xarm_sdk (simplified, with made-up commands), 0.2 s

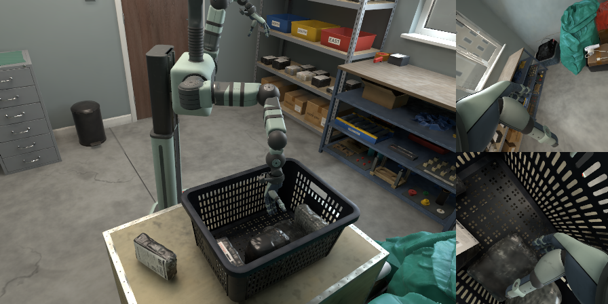R 432 -478 131, 42 -61 -67, -38 55 -74, 81, tips 13 -10 103, 17 89 104, 4 90 105, -11 90 102. L 324 432 559, 0 0 -100, -100 0 0, 81, tips 13 10 103, 18 -89 104, 3 -89 105, -11 -90 102. Base. Camera 284 -1326 927, -5 84 -55, 100 8 4
right.set_servo_cartesian([431.9, -478.2, 130.7, -132.1, 0.1, -145.9])
right.set_gripper_position(850)
right.move_thumb(13.2, -10.1, 103.2)
right.move_index(17.5, 89.2, 104.0)
right.move_middle(3.8, 89.6, 105.5)
right.move_ring(-10.9, 90.3, 102.0)
left.set_servo_cartesian([323.6, 431.8, 559.0, 179.9, -0.1, -90.0])
left.set_gripper_position(850)
left.move_thumb(12.6, 10.3, 103.3)
left.move_index(17.7, -89.0, 104.3)
left.move_middle(3.3, -89.5, 105.3)
left.move_ring(-10.6, -90.1, 102.1)
base.move(0.0, 0.0, 0.0)

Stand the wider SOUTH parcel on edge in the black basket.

right.set_servo_cartesian([429.8, -474.2, 89.8, -132.1, 0.0, -145.9])
right.move_thumb(13.1, -10.2, 103.2)
right.move_index(17.6, 89.2, 104.0)
right.move_middle(3.8, 89.8, 105.4)
right.move_ring(-10.9, 90.2, 102.3)
left.set_servo_cartesian([323.6, 431.8, 558.9, 179.9, -0.1, -90.0])
base.move(0.1, 0.1, 0.0)
